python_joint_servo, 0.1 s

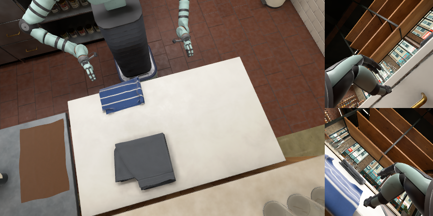R joints 24 67 -65 116 -46 -65 141, 465 -246 936, 80 13 -58, 57 10 81, 66, tips 13 0 105, 17 79 107, 3 78 105. L joints -3 49 -30 88 -98 -50 171, 454 377 857, 89 -4 -45, -45 1 -89, 46, tips 13 -10 105, 18 -69 105, 3 -69 105. Torso joints 306. Base. Camera 1069 37 1943, -28 5 -96, 30 95 -4
right.servo_j([0.413, 1.169, -1.133, 2.030, -0.800, -1.142, 2.453])
right.gripper.move(0.066)
right.move_thumb(0.013, 0.000, 0.105)
right.move_index(0.017, 0.079, 0.107)
right.move_middle(0.003, 0.078, 0.105)
left.servo_j([-0.055, 0.848, -0.531, 1.542, -1.716, -0.881, 2.976])
left.gripper.move(0.046)
left.move_thumb(0.013, -0.010, 0.105)
left.move_index(0.018, -0.069, 0.105)
left.move_middle(0.003, -0.069, 0.105)
torso.move(0.306)
base.move(0.000, 0.000, 0.000)

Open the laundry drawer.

right.servo_j([0.411, 1.174, -1.132, 2.021, -0.809, -1.135, 2.470])
right.gripper.move(0.057)
right.move_thumb(0.013, 0.012, 0.106)
right.move_index(0.017, 0.078, 0.107)
right.move_middle(0.003, 0.074, 0.105)
left.servo_j([-0.054, 0.845, -0.529, 1.552, -1.711, -0.873, 2.956])
left.gripper.move(0.047)
left.move_thumb(0.013, -0.009, 0.105)
left.move_index(0.018, -0.068, 0.105)
base.move(-0.010, 0.027, 0.000)
